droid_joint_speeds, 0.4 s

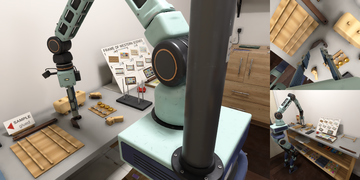R joints 14 40 26 105 -24 42 -33, 508 56 90, -2 1 -100, 86 -52 -2, 46. Torso joints 383. Base. Camera -171 378 477, 63 -66 -41, -74 -66 -6

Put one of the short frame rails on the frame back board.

[-0.37, 0.55, 0.15, -1.03, -0.19, 0.55, -0.58, 0.67, 0.000, 0.000, 0.000, 0.000]
